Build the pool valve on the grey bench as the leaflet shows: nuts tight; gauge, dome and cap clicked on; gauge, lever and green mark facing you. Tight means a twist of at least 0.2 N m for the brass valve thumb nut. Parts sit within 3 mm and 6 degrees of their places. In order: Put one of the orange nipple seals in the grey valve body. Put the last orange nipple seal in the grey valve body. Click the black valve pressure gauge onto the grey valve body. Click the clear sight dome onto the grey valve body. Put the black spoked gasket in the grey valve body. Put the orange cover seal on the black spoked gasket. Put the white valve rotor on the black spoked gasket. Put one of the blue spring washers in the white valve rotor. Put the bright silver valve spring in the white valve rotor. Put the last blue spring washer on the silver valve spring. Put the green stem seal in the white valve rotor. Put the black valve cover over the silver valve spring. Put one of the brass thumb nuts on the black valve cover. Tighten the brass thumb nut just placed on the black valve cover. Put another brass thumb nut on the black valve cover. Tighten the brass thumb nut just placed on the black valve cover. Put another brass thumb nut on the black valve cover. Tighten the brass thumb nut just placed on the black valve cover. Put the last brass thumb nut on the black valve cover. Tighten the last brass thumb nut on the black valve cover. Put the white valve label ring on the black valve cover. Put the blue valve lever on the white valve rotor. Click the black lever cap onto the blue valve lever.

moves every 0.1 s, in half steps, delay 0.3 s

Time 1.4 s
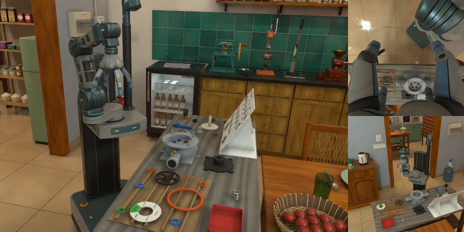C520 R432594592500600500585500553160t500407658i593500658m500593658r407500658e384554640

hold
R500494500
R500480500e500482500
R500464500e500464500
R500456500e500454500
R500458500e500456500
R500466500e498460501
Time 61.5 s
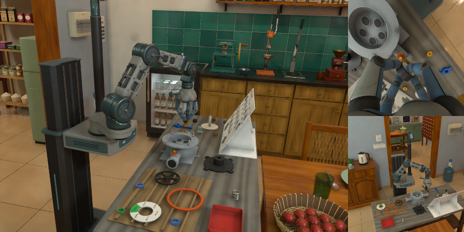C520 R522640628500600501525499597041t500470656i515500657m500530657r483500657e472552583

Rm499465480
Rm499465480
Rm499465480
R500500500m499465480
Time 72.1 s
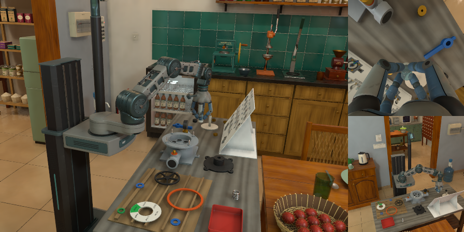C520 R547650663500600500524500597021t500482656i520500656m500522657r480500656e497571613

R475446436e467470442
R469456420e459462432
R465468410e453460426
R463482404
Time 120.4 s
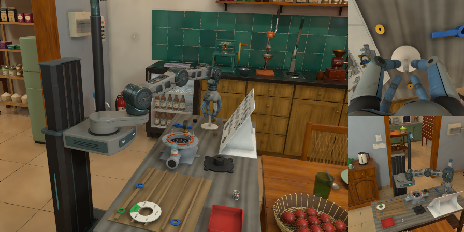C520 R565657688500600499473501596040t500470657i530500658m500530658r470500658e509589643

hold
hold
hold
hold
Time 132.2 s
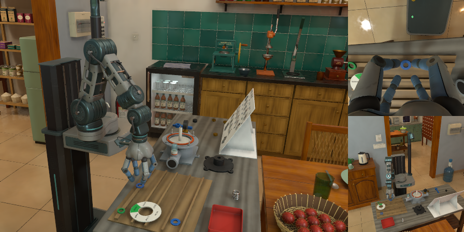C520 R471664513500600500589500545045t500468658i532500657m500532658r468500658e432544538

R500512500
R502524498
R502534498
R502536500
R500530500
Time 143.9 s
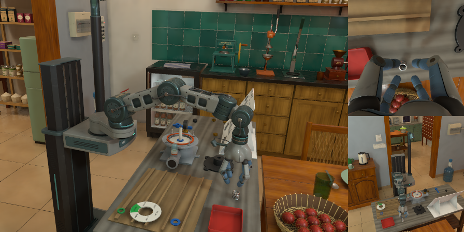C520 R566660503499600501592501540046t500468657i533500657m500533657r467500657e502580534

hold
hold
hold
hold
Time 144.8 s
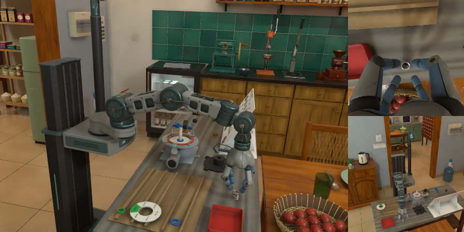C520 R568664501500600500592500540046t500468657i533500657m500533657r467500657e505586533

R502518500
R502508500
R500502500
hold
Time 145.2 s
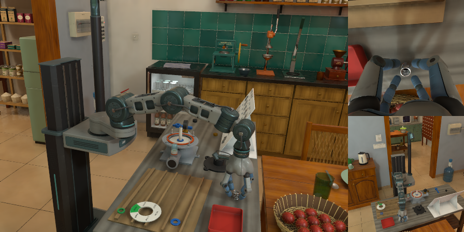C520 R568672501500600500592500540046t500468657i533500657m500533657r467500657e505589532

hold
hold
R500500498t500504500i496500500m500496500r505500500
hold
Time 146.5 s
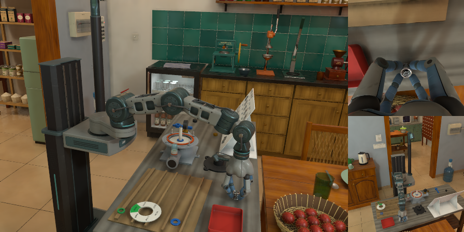C520 R568673501500600500592500540031t500476657i525500657m500526657r477500657e506590532

R500470500t500504498i492500497m500493497r508500496
R500458500t500509495i485500493m500486493r515500492
R498456500t500512494i481500490m500482491r519500490
R500470500m500483492
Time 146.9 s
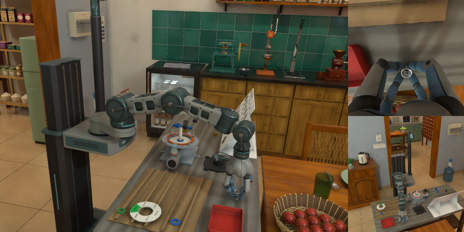C520 R568672501500600500592500540026t500479658i524500658m500523658r479500658e506589532

R500488500
Rm500484492
hold
hold
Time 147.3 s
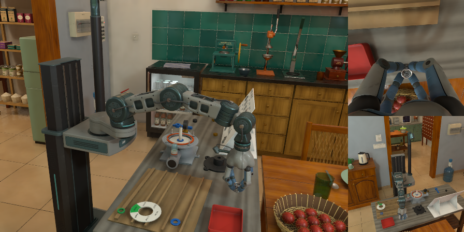C520 R568664501500600500592500540023t500480657i522500657m500522657r480500657e505585533

R492494512
R484488528e476468506
R470478552e462444516
R457472572
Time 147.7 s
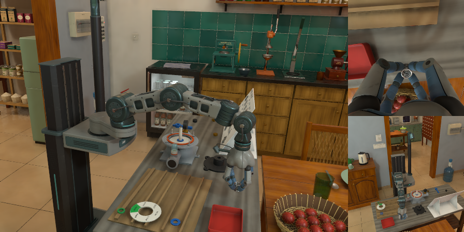C520 R568664501500600500592500540023t500480657i522500657m500522657r480500657e505585533

R451466586502500500500
R447464590
R447464588
R447464588
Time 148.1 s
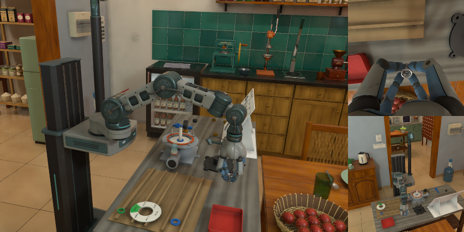C520 R561659513500600499592500540023t500480657i522500657m500522657r480500657e498574536

R447464590
R449464590
R449466590
R449466588
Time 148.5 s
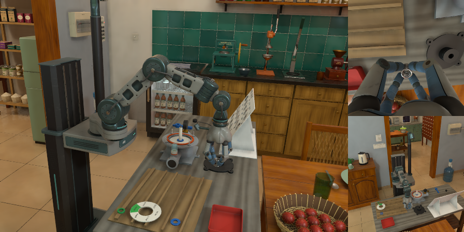C520 R550652532501600500592499540023t500480657i522500657m500522657r480500657e486560544

R449464588
R449464590
R449466590
R449466590
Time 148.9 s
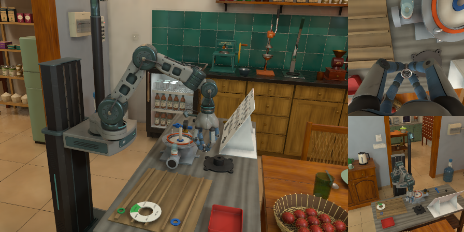C520 R540645548501600500592499540023t500480657i522500657m500522657r480500657e474550552

R449466590
R449468590
R451470586
R455474580
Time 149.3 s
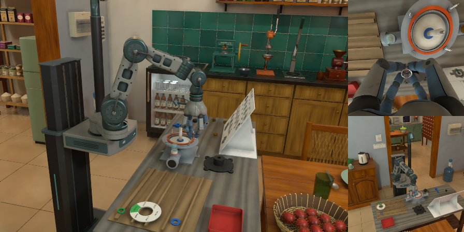C520 R528637569501600500592499540023t500480657i522500657m500522657r480500657e463544558

R463482566
R472490552
R482500534
R490504518
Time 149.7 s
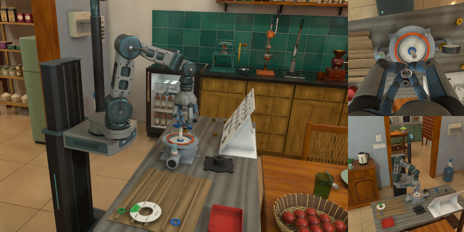C520 R518631587501600500592499540023t500480657i522500657m500522657r480500657e455541561

R496504508
R500502502
hold
hold
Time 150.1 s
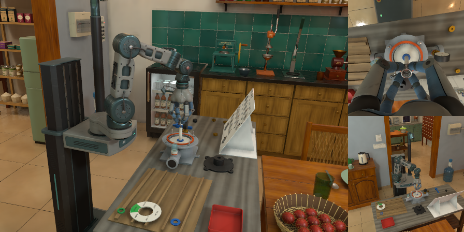C520 R514631593500600500592500540023t500480657i522500657m500522657r480500657e454541562

hold
R500504498
R502510498
R502516500
R500520500
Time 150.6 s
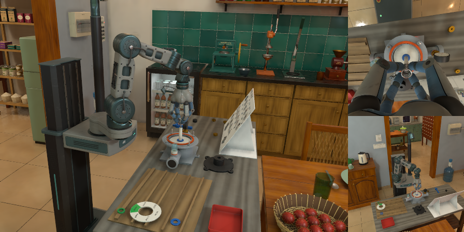C520 R514632593500600500592500540023t500480657i522500657m500522657r480500657e454541562

R498524500
R500528500
R500540498
R500552498
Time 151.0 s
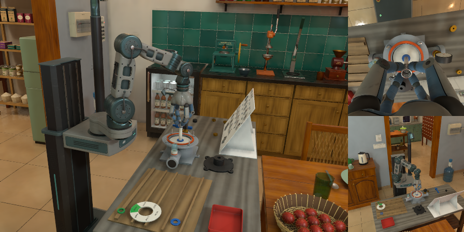C520 R514635593500600500592500540023t500480657i522500657m500522657r480500657e455541563

R500556498
R500552498e522514508
R500540500
R500524500
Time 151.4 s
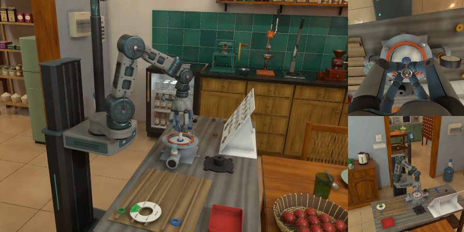C520 R514642593500600500592500540023t500480657i522500657m500522657r480500657e459542565

R500510500
hold
hold
hold
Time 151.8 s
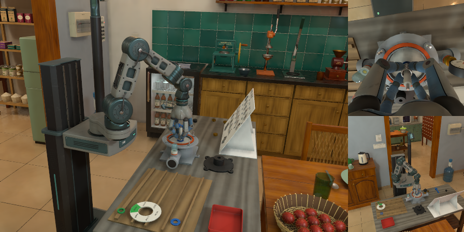C520 R514652593500600500592500540023t500480657i522500657m500522657r480500657e463544566

hold
Rt500505498i491500496m500492497r509500496
Rt500499500i499500500m500499500r499500500
Rt500498500i502500500m500502500r498500500
Rt500496500i504500500m500504500r496500500
Rt500491500i509500500m500509500r490500500
Rt500491500i509500500m500510500r489500500
Ri505500500m500506500r492500500
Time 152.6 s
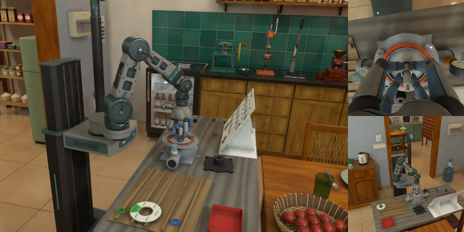C520 R515652593500600500592500540026t500478657i524500657m500523657r479500658e463544566

Rm500502500r497500500
hold
hold
hold
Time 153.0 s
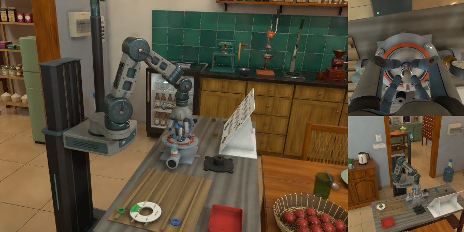C520 R515652593500600500592500540044t500469657i532500657m500532657r469500658e463544566

hold
R500484500
R500466500
R500438500
R500422500
R500430502
R500452502
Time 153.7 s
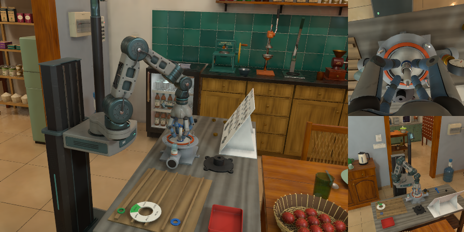C520 R515649593500600500592500540044t500468657i532500657m500532657r468500658e461544565

R502476500
hold
hold
hold
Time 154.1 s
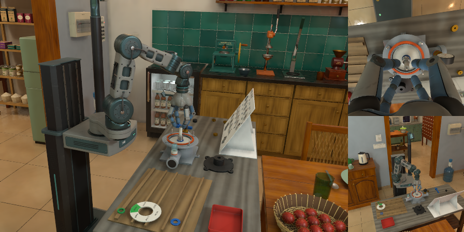C520 R514635593500600501592499540044t500468657i532500657m500532657r468500658e455542563

Rt500497502i505500502m500503502r495500502
Rt500482505i523500505m500518505r479500504
Rt500463505i562500499m500540505r446500502
Rt500450500i574500489m500552500r422500486
Rt500455496i565500481m500547496r434500483
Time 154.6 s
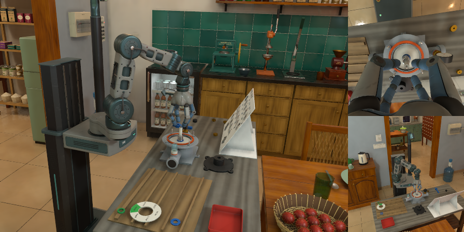C520 R515634593500600500592500540045t500468657i532500658m500532657r468500658e455542563

Rt500472495
Ri518500488r482500488
Ri511500492r487500490
Ri508500494
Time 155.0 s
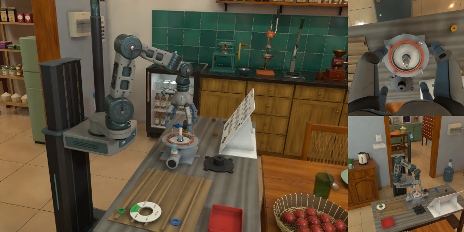C520 R515634593500600500592500540127t500426662i592500658m500572662r410500658e455542563

R498502492t500512499i506500495m500489499
R498504478
R496510452500498500500t500510499m500489499
R497516424500494500500t500511499m500490499
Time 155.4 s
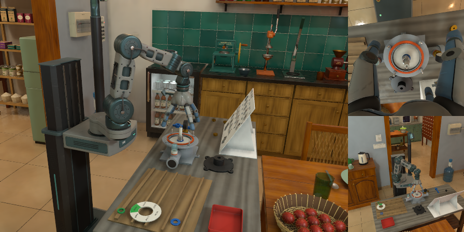C520 R515634593500600500592500540160t500407658i621500641m500593658r378500640e455542563

R495520404500492500500t500512500m500488500
R493520396500490500500t500513500m500488500
R493520394498488500500t500513500m500488500
R493520394498488500500t500513500m500488500
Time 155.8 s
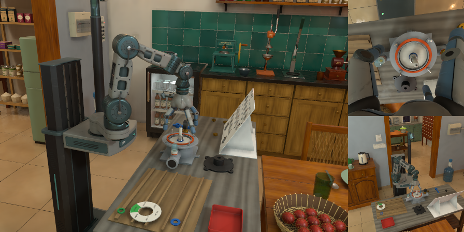C520 R514636583500600500591500542141t500420657i624500638m500580657r376500638e453541560

R495522394498488500500t500513500m500488500
R495522394500486498500t500512500m500488500
R495522396500486498500t500512500m500488500
R493520396498486500500t500512500m500488500
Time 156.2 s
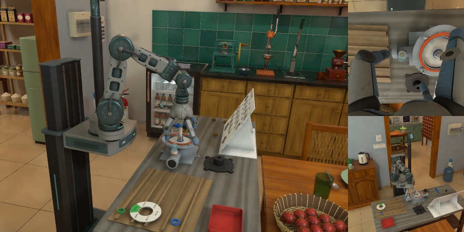C520 R513640564500600500587500549114t500435657i624500638m500568657r376500638e449542554

R495520394498484500500t500512500m500488500
R495522394498484500500t500512500m500488500
R493522394498484498500t500512500m500488500e508520456
R493520396498484498500t500505500m500488500
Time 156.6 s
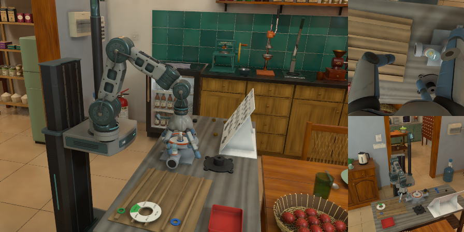C520 R511645538500600501581500559082t500452657i624500638m500553657r376500638e450543548

R493520396498484500500t500505500m500490500
R497522394498486500500t500503499m500495499
R497522394498486500500t500502500m500496500
R493520394498486498500t500504499i499500500m500494498r501500501
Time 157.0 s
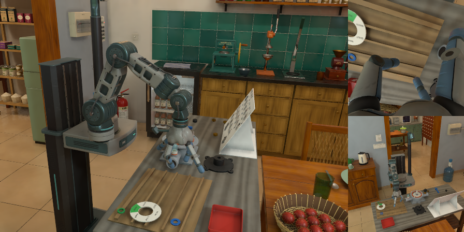C520 R510650516500600501573499568054t500466657i624500638m500539658r376500638e453547539

R493522396498486498500t500499500i500500499m500500501r500500499
R495524396498488500500t500504499i499500501m500493498r501500501
R497526398498490500500t500499501i501500499m500501501r499500499
R497526404498492498500t500499501
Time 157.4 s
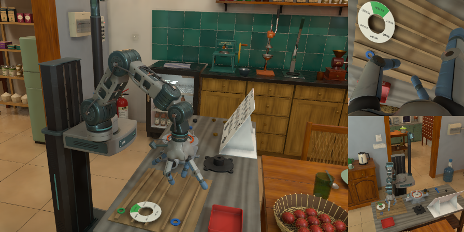C520 R509655493500600501565500576045t500468657i624500638m500532657r376500638e457553528

R497524418498492498500m500503501
R499522436
R500520456498498500500
R500516476
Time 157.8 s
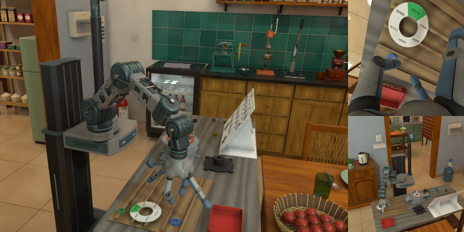C520 R507660471500600501558499581042t500469657i624500638m500530657r376500638e461562516

R500510490
hold
R502500500
hold
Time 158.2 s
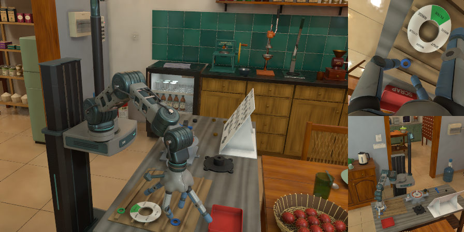C520 R507664461500600501556499583045t500468658i625500638m500532657r375500638e463569509

hold
hold
R500512500
R500524500
R500534500500498500500
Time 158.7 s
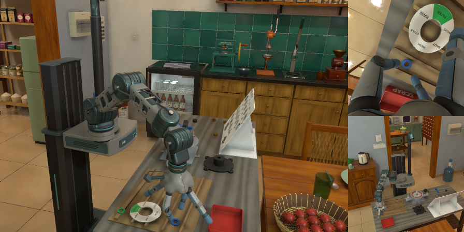C520 R507665461500600500556500583045t500468658i625500638m500532657r375500638e463569509

R502538500
R502530500
R502518500e500512496
R500508500e498510496
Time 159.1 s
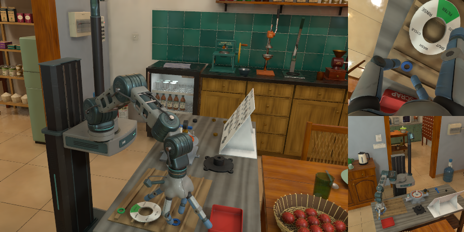C520 R507670461500600500556500583045t500468658i625500638m500532657r375500638e464571508

hold
hold
hold
hold
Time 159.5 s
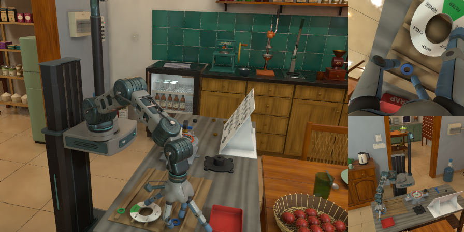C520 R507674460500600500556500583044t500468657i625500638m500532657r375500638e464574507

Rt500512500m500488500
hold
Rt500513500m500488500
Rt500503499m500496499r501500501
Rt500504497i498500502m500493496r503500502
Rt500507497i495500505m500490496r505500505
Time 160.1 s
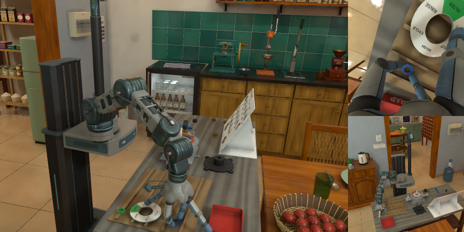C520 R507674460500600500556500583026t500478658i625500638m500523658r375500638e464574507

Rt500508497i493500506m500489495r507500506
Ri493500506m500491496r507500505
Rt500506497i493500506m500490495r507500505
Rt500507497i493500505m500488495r507500505
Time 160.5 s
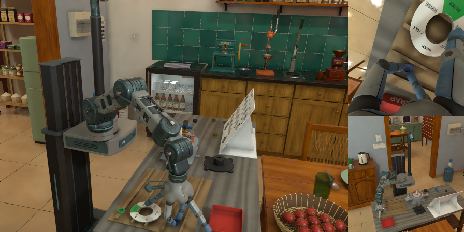C520 R507674460500600500556500583016t500483656i622500640m500518656r379500640e464574507

Ri493500505r507500505
Ri494500504r507500505
R498496502i493500505r507500505
R498482502i493500505r507500504
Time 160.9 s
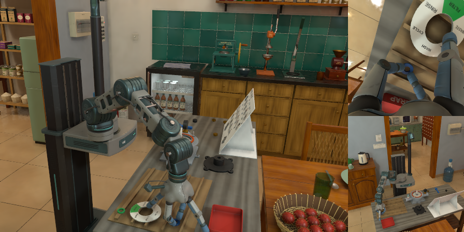C520 R507674460500600500556500583016t500483656i614500647m500518656r387500647e464574507

R500466500r507500504
R502454500i499500500
R500462500i503500498r505500503
hold
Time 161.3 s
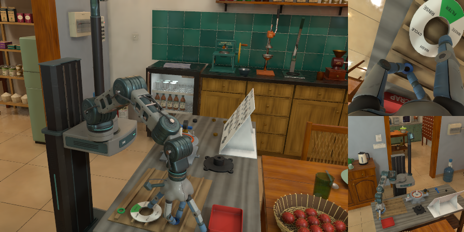C520 R507671461500600500556500583016t500483656i607500651m500517657r395500652e464573508

R500496500i498500501r503500501
Ri498500501
hold
R500500502i498500501r501500500
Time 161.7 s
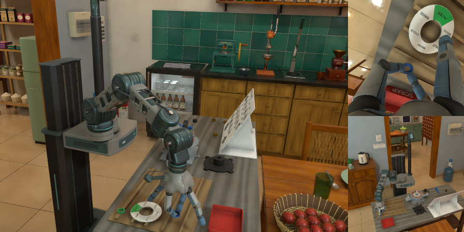C520 R507665461500600500556500583016t500483656i609500650m500517657r400500655e463570509

R502496514i497500502
R502490532
R503482562
R505476588
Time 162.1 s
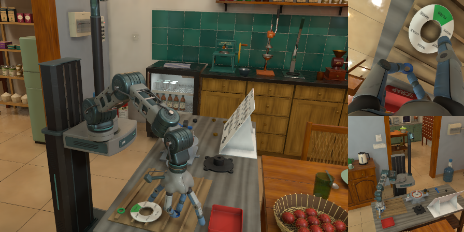C520 R507665461500600500556500583016t500483656i606500652m500517657r402500655e463570509

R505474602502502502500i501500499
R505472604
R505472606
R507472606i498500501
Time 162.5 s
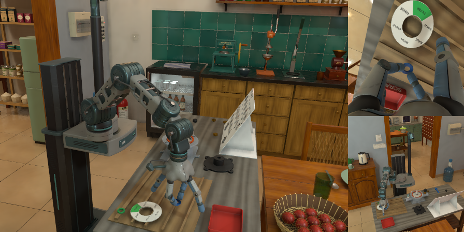C520 R508661476501600499556500583016t500483656i603500654m500517657r403500655e461562516

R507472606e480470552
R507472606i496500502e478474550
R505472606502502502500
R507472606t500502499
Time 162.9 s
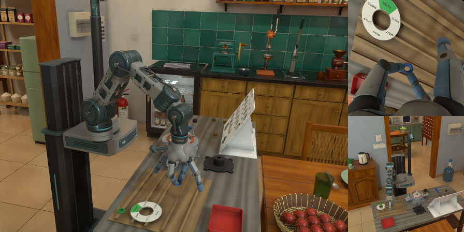C520 R509656495500600500557500582016t500483656i604500653m500517657r403500655e458553529

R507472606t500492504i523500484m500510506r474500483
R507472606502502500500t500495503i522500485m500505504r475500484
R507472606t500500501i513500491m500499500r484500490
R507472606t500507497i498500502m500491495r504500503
